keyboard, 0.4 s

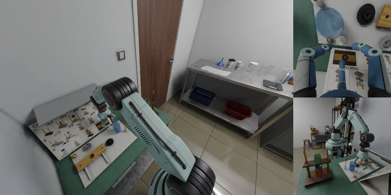R -315 666 483, -1 100 0, -91 -1 -42, 57, tips 0 -36 147, 32 18 147, -32 18 147. Base. Camera 781, 0 64 77, 100 0 0

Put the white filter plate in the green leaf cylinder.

> x26 thumb 0 8 -1 index -8 -4 -1 middle 8 -4 -1
